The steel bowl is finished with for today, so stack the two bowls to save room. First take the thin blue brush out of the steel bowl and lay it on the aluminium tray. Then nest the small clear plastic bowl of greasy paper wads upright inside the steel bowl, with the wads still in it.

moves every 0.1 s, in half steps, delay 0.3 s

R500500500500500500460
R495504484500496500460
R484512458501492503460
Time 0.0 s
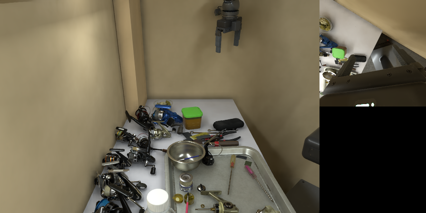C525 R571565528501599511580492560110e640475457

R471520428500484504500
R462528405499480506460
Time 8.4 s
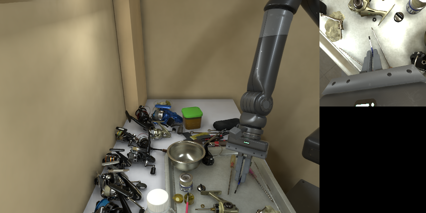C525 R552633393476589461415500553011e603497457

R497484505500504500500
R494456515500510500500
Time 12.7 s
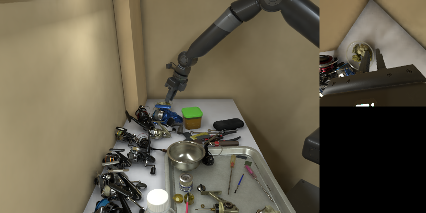C525 R503625528461591515562514577019e597511483

hold
hold
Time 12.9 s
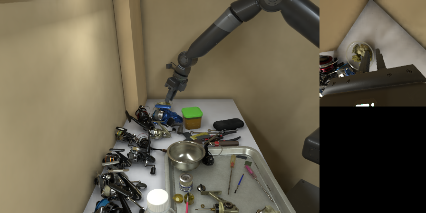C525 R503625529461591515562514577019e597511483

hold
hold
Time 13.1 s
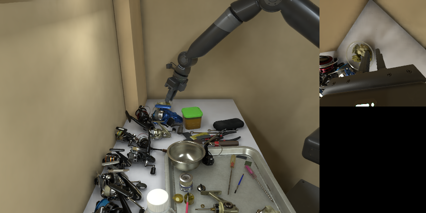C525 R503625529461591515562514577019e597511483

hold
R500496500
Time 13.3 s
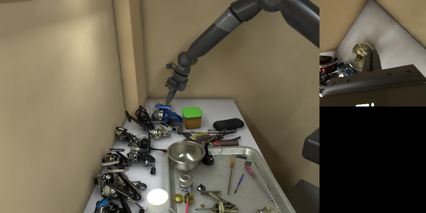C525 R503625529461591515562514577004e597511483

R500480500
R500458500
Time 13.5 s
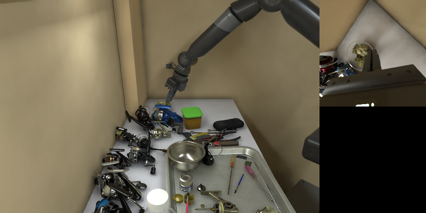C525 R503625528461591515562514577003e597511483

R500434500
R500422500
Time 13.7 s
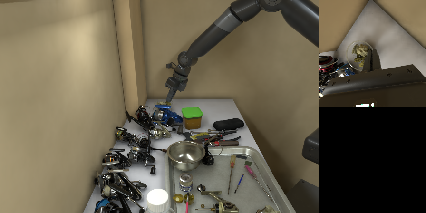C525 R503625528461591515562514577003e597511483

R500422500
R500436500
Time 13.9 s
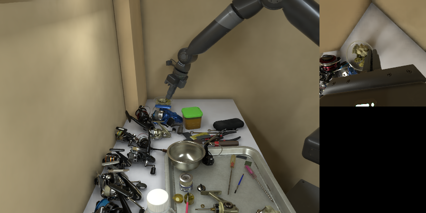C525 R503620529461591515562514577003e598509482

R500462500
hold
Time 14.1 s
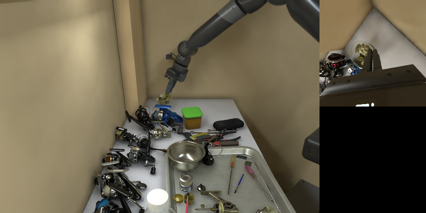C525 R503614529461591515562514577005e601506480

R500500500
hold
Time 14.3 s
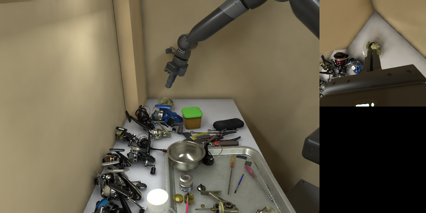C525 R503606528461591515562514577000e603503479

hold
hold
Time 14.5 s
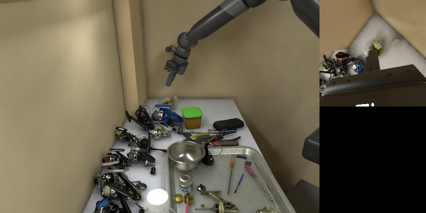C525 R503605528461591515562514577000e603502479

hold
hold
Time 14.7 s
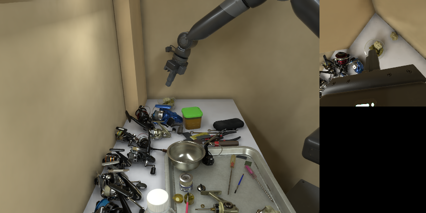C525 R503605528461591515562514577000e603502479

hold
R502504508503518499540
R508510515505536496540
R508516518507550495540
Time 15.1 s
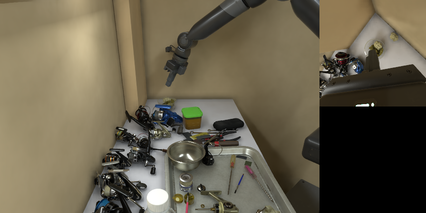C525 R503605528461591515562514577000e603502479

R512516524508556493540
R513518523510558494540
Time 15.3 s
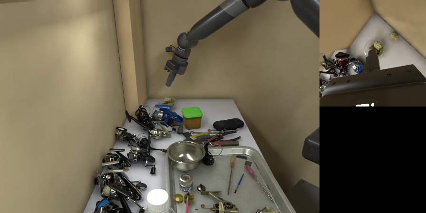C525 R504606529462591517565514575000e603502477

R512516524510560494540
R513518523510560494537
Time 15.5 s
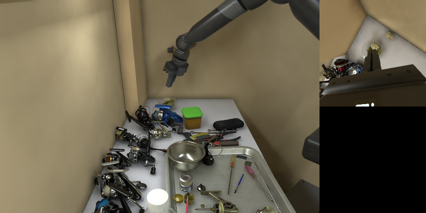C525 R504607530465591522574512567003e599504471

R514520525510560494500
R514536530510552494500
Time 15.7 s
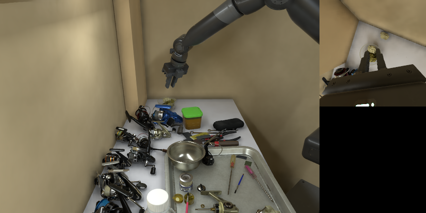C525 R505609533473591531586508551021e594508464

R511554535507544495500
R509572539505528496500
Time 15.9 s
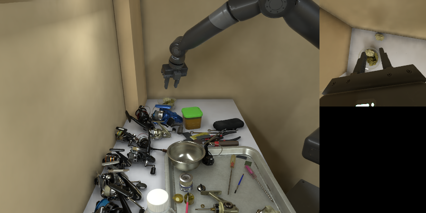C525 R507611536484590540596505528043e588513459

R506576540504516497500
R504570536
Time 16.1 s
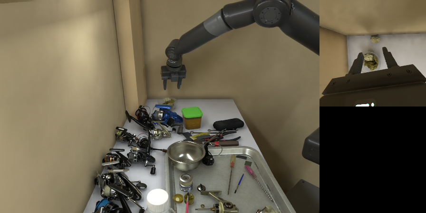C525 R508613537492589544599503513057e583520455

R500556530
R501534519
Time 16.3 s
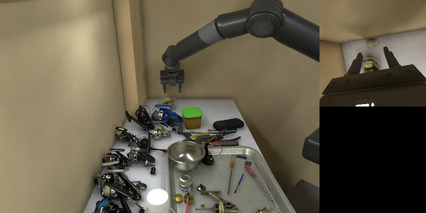C525 R509619541500589546600501499062e579527456

R500518509
R499504502
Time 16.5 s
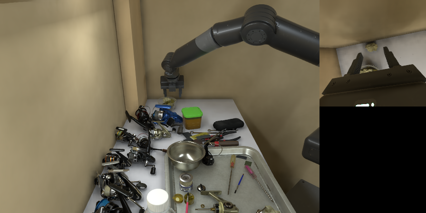C525 R509627545503588547600500495062e577533459

hold
hold
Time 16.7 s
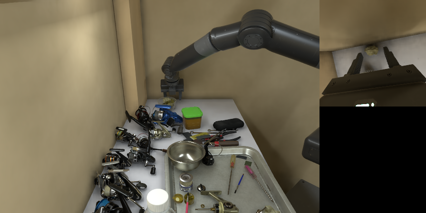C525 R510633548503588547600500495062e576536461

hold
R499500506
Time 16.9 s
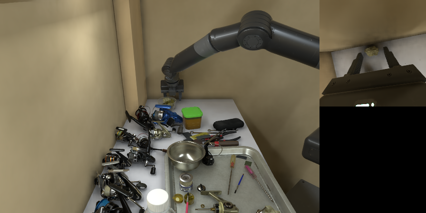C525 R509633548502588547600500495062e576536461

R498502512
hold
hold
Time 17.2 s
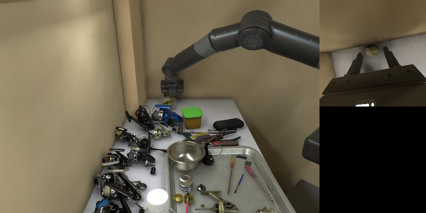C525 R509633548502588547600500495062e576536461

hold
hold
